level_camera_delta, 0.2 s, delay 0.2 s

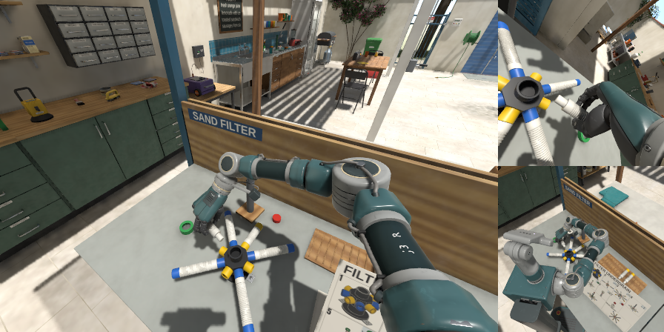R -126 541 384, -13 99 9, -66 -2 -75, 22, tips 15 29 124, 23 66 125, 6 65 125, -10 42 56, -22 41 51. Base. Camera 684, 0 61 79, 100 0 0

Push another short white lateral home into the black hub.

R478562500502490501485t502526490i499488496m500486494r500500500l500500500 B500500500
